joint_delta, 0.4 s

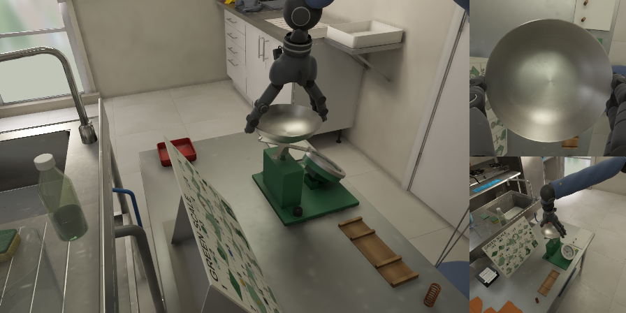R joints 133 28 -132 97 -76 30 -34, 800 -266 254, 1 -15 -99, -100 -3 -1, 152, tips 0 -96 174, 15 97 175, -15 97 175. Torso joints 569. Base. Camera 1149 415 650, -25 -79 -55, -95 32 -3

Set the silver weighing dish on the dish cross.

R491502501501503497507500t500511505i500493503m500490504 B500500500
